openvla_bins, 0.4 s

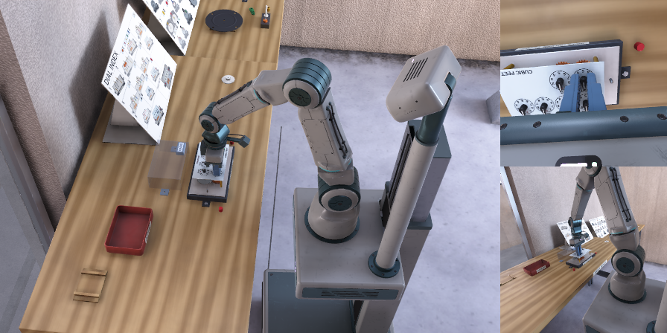R -101 10 1861, -1 66 75, -10 75 -66, 9. Base. Camera 1489, 2 -66 -75

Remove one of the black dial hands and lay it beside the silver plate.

129 123 120 128 128 128 0 128 128 128
